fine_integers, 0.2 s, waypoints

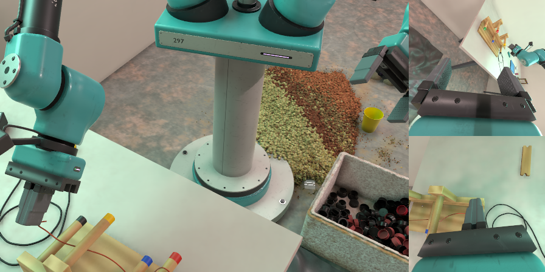R 892 -159 129, 81 -7 -58, -9 -100 0, 0. L 556 332 200, 81 -39 -43, -4 -77 63, 94. Camera 1183 182 662, -69 -18 -70, -26 97 1
89226,-15869,12854,27578,-1190,14144,0,55607,33197,19995,22096,3660,11554,9400

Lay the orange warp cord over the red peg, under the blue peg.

89147,-15220,12716,27135,-1497,14585,0,55611,33188,19994,22096,3660,11553,9400
